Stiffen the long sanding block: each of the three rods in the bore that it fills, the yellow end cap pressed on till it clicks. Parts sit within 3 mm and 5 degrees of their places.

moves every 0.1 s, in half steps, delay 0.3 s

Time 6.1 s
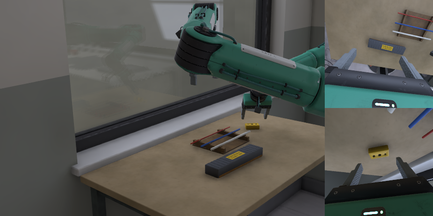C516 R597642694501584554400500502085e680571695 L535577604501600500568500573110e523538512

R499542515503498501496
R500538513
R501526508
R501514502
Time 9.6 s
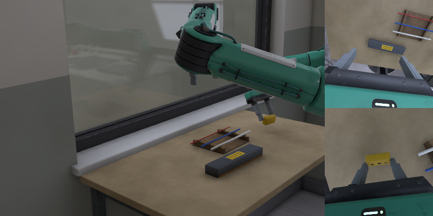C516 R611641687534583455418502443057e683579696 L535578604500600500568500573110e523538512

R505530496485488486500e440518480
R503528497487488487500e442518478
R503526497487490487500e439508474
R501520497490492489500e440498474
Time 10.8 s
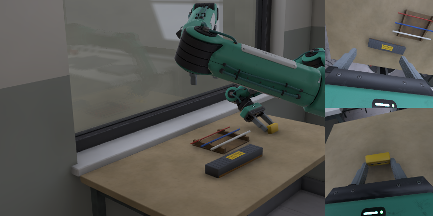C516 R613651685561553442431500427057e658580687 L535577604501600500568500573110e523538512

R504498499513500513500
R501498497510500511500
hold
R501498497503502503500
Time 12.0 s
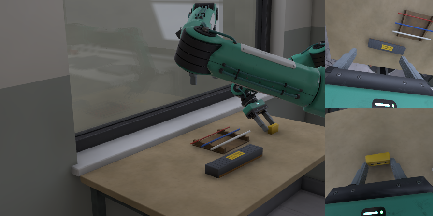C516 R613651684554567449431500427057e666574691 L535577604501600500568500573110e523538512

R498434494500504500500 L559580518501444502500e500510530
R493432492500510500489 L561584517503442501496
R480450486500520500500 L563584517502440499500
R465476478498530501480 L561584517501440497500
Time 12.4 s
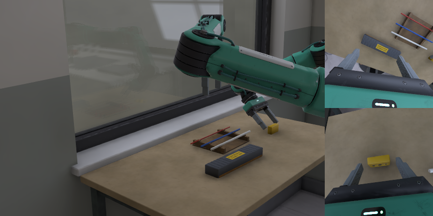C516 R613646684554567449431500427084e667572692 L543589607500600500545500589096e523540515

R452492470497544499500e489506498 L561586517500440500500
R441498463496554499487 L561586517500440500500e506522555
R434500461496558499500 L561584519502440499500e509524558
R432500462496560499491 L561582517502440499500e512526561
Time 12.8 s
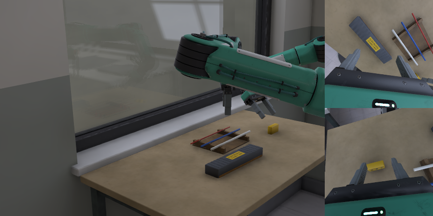C516 R607636681543567440419500441058e669568692 L557610612500600500497500600092e523545526

R430500462498562501500 L558582516500442500500
R431500464498562501495 L554572516500448500500
R431500464496562501500 L542556511502460499500
R431500464496562501500 L527538506502472499500
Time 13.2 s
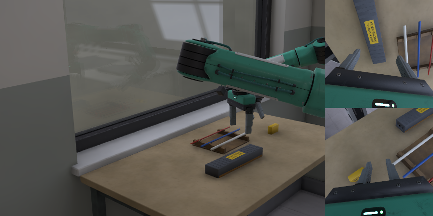C516 R595637674519565427403500475036e670569693 L569627615500600500459500591092e525548536

R429500465496562501500e516500505 L515518501502484499500
R430498469497560503500e512496504
R433498472497558503500e507496502 Le500504500
R440500474497554503500e500492500
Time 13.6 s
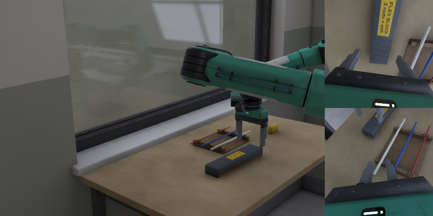C516 R580637667485564425402500520031e675571694 L578640618500600500433500574092e527554546

R454500482499542503500e497490499
R468498488501528502500e493496498
R484500491500516500500e493500498
R496498495
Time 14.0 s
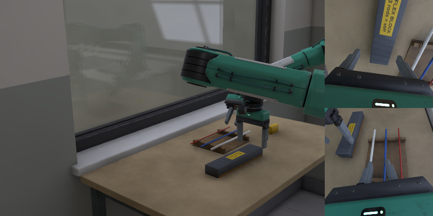C516 R565638661454562436419500559031e677569695 L578641619500600500431500572092e528555546

hold
hold
hold
hold
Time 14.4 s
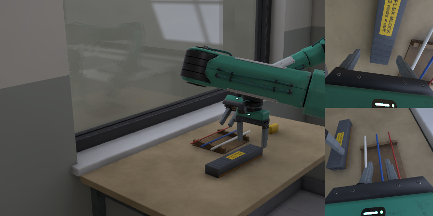C516 R561637659445561443428500569031e677567695 L578640619500600500431500572092e528555546

hold
R501498496 L501498497
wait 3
L492510496500500500497
L485524494500500500490
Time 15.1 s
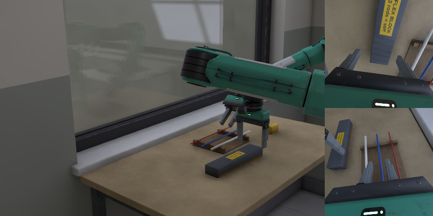C516 R561637659446561443428500569031e677567695 L578640618500600500431500572092e528555546

L483538493
L485542494500502500494
L492538494e499522504
L496528495e499516503
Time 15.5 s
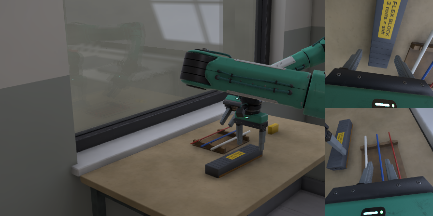C516 R561637659446561443428500569031e677567695 L576645618500600500431500572082e527558545

L500516494e501506504
L501504496e501504502
hold
L499498498500500500460
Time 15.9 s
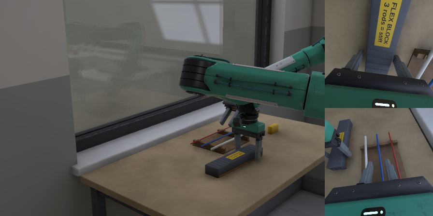C516 R561637659446561443428500569031e677567695 L575652617500600500431500573076e526561545

L499500498500500500460
L501498497500500500460
L502498499500500500460
L502498499500500500490
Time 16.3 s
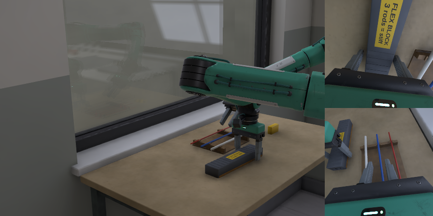C516 R561637659446561443428500569031e677567695 L574652617500600500431500573058e526561545

L501498497500500500490
L501498497500500500490
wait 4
R490504489 L499474498
R480512477 L499450498
R471516465 L491442499
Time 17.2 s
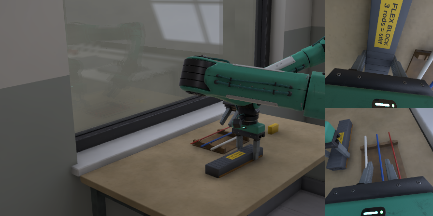C516 R561637659446561443428500569031e677567695 L575652617500600500431500573058e526561545

R467516465 L478450499
R470514468 L453470497500498500500
R479512475 L427488495501496502500e488496466
R489506487 L403496495e487502462
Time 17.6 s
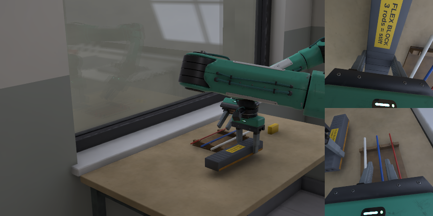C516 R557640655446561443428500569031e673569693 L574644617500600500431500573058e526557543

L387496498499496503500e487506460
L380500496e488512464
L380500496499496503500e490516470
L384498495e492514477
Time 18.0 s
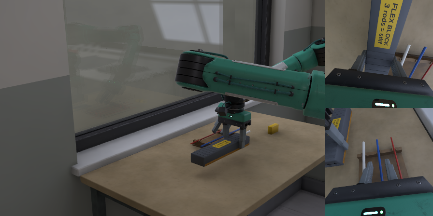C516 R552643650446562443428500569031e667571691 L556641617500600500430500572058e522556533

L393498496499496503500e496512487
L416498497e498508494
L444498498e499508498
L472496499e501504502
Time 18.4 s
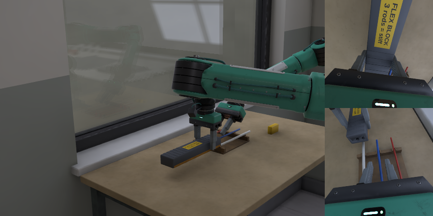C516 R552643650446562443428500569031e667570692 L530641616500600500429500570058e520559526

Le501504508
hold
hold
hold
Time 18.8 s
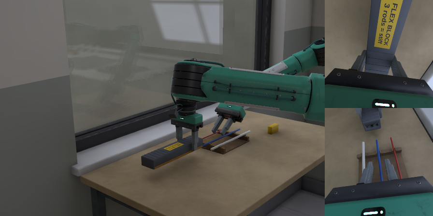C516 R552643650446562443428500569031e667570692 L519641616500600500428500569058e520560525

hold
R502496499
L503494501
hold
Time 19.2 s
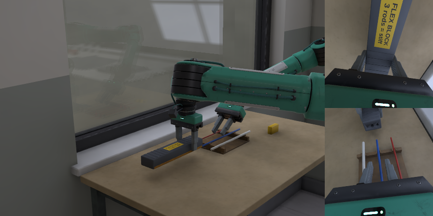C516 R552643650446562443428500569031e667570692 L519641616500600500428500569058e520560526

L502496499
R502498499
hold
R501506497500500500497
R496522495
R494532494501498502494
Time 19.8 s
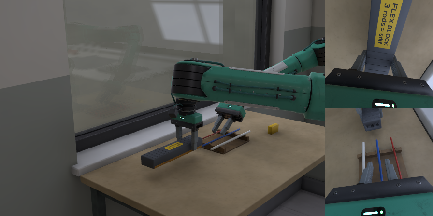C516 R552643650446562443428500569031e667570692 L520641616500600500428500569058e520560526

R496532493
R500524494
R501510497
hold
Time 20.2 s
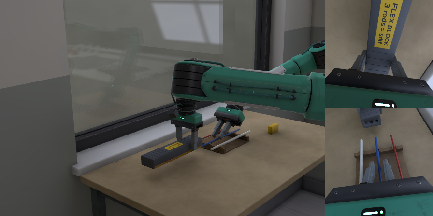C516 R551649649446561443427500568021e665575691 L520641616500600500428500569058e520560526

hold
R501498497500500500479
hold
hold
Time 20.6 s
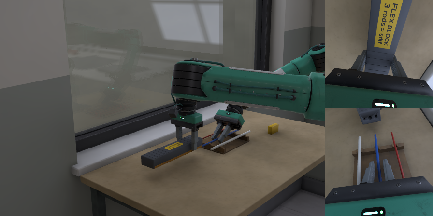C516 R551650649446561443427500568021e665576691 L520641616500600500428500569058e520560526

hold
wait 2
R502480499
R502464499
R496460499e493472498
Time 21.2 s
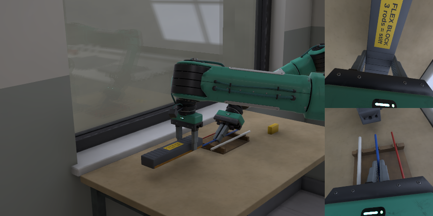C516 R551650649446561443427500568006e665576690 L520641616500600500428500569058e520560526

R489466498
R481474494499502498500
R480482492
R489490493
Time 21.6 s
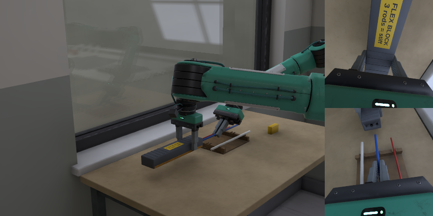C516 R550644649446561443427500569006e665572691 L520641616500600500428500569058e520560526

hold
hold
R502498499
R499498498
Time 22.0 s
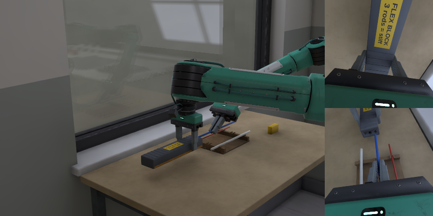C516 R546641648446562443428500569006e662569689 L520641616500600500428500569058e520560526

R494500494
R490502491501498502500
R488502489
R490500489
R489498487
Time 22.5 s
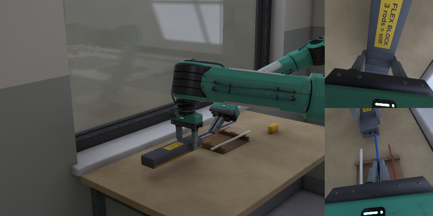C516 R545641647446561443428500569006e660570689 L520641616500600500428500569058e520560526

R488498483
R478498472
R466498461
R455498450
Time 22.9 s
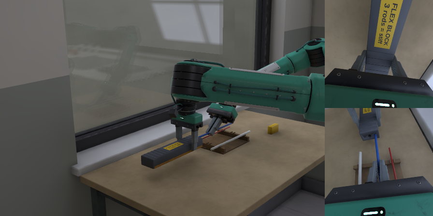C516 R542642645446561443427500569006e657571687 L520641616500600500428500569058e520560526

R452496445
R458498451
R471498465500500500514
R488498483
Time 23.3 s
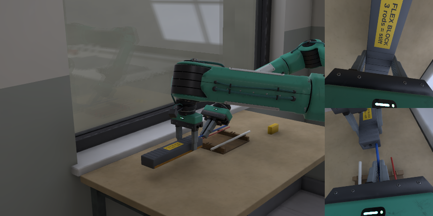C516 R534642636446561442427500568006e647571682 L520641616500600500428500569058e520560526

R498496494
hold
R505498503
R518498515e509500508
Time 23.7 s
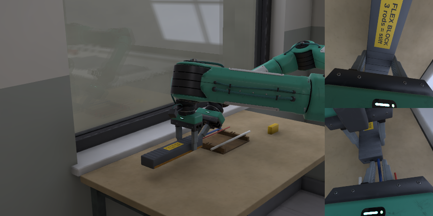C516 R528642630446562442427500568020e643572679 L519641616500600500428500569058e520560526

R532498531
R549496551
R564496565
R572498575
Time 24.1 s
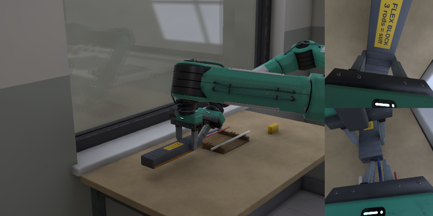C516 R530642631446561442427500568020e644571679 L519641616500600500428500569058e520560526

R574500576e572502537
R571502573
R564504565
R549506551502500499500
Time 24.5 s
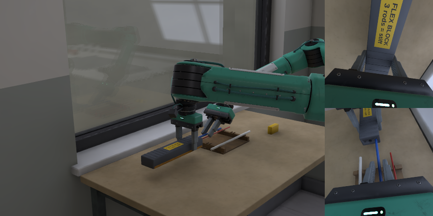C516 R544642647446561443427500569020e661571689 L520641616500600500428500569058e520560526

R533504535
R518500515
hold
hold
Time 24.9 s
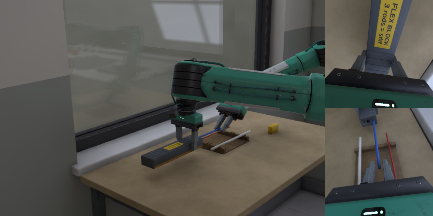C516 R555643659446562443427500569020e671572693 L520641616500600500428500569058e520560526

hold
R497498497
R494498494498500501480
R496498493
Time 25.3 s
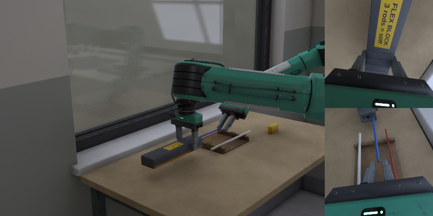C516 R557643661446562443427500569020e673572694 L520641616500600500428500569058e520560526

R501498496500500500500
hold
R501496496
R485498482
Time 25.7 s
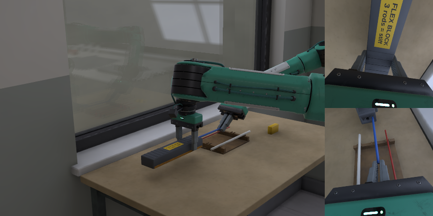C516 R556643660446561443427500569006e672572693 L520641616500600500428500569058e520560526

R468498462
R450496441
R438496428e426498470
R431496422e418496462
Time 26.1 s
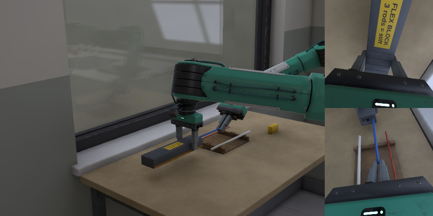C516 R554643658446561443427500569006e671572693 L520641616500600500428500569058e520560526

R431496420500500500500e418500458
R434496425
R444496435
R461494452
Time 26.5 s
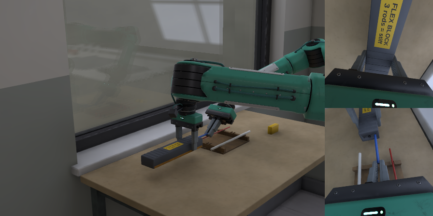C516 R540643642446562442427500568006e657571687 L519641616500600500428500569058e520560526

R477496470
R491496486
hold
R501496496
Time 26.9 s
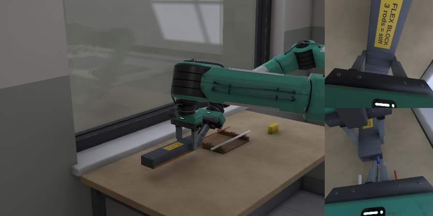C516 R528643630446562443427500569006e642571678 L520641616500600500428500569058e520560526

hold
R501498496500500500511
hold
R502498499
hold
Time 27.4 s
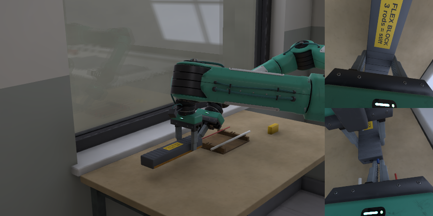C516 R528643629446562443427500569006e642571678 L519641616500600500428500569058e520560525

R505496503
R518498517
R534498537501500502504
R545498563
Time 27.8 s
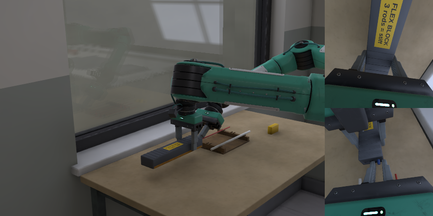C516 R528643629446562443427501569017e642571678 L519641616500600500428500569058e520560526

R547500583498500501507e551512531
R544502593
R537502591500500500503
R529502573
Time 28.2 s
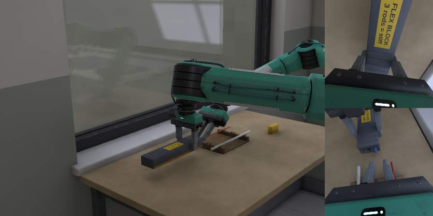C516 R535643639446562443427500569027e648572682 L520641616500600500428500569058e520560526

R521502550
R511500526
hold
hold
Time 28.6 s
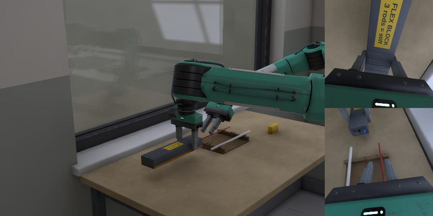C516 R542644657446561443427500569030e658574688 L520641616500600500428500569058e520560526

hold
R501510496500500500497
R498524494500500500489
R498530494
R498526494
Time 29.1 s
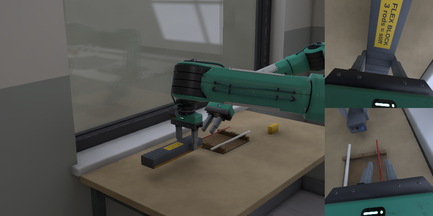C516 R542644659446561443427500569030e659576688 L520641616500600500428500569058e520560526

R499514496
hold
hold
R502498499500500500481
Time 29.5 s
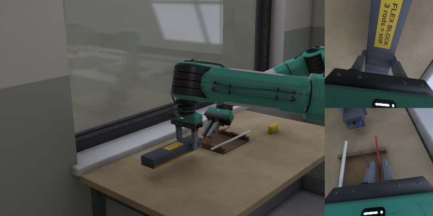C516 R542650658446561442427501569019e658580687 L520641616500600500428500569058e520560526

hold
hold
hold
hold
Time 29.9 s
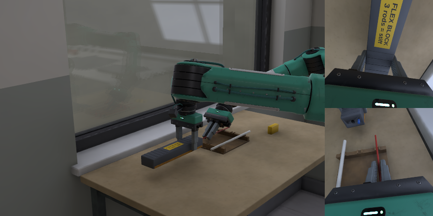C516 R542650658446561442427501569004e657580687 L520641616500600500428500569058e520560526

hold
R504478499
R505462496
R509462490
R516474480
R526482466503500501500e515474508
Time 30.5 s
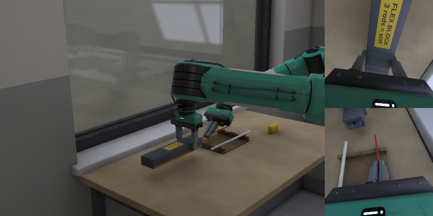C516 R542647658446561443427500569004e658577688 L520641616500600500428500569058e520560526

R536488452e518472509
R540490449e518478509 Le501500510
R536492452e515484506
R523494461
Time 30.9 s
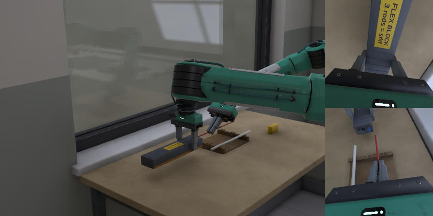C516 R546643652446562443428499569004e661573689 L520641616500600500428500569058e520560526

R507496470
R501496483
hold
hold
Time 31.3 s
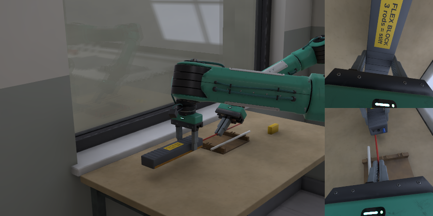C516 R551642642446562443427499569004e664567690 L520641616500600500428500569058e520560526

hold
R496496493
R489496487
R487498486
R487498486
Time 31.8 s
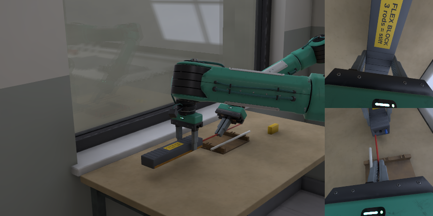C516 R551642642446562443427499569004e664567690 L520641616500600500428500569058e520560526

R481498475498498501500
R471498463
R455498450
R448496441
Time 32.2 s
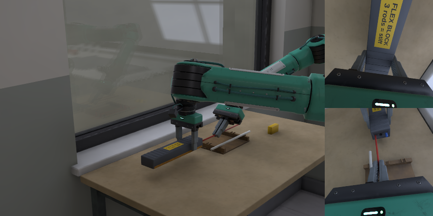C516 R548641639446562443427500569004e661567689 L519641616500600500428500569058e520560526

R455496448
R468498462500502500514
R485498480
hold
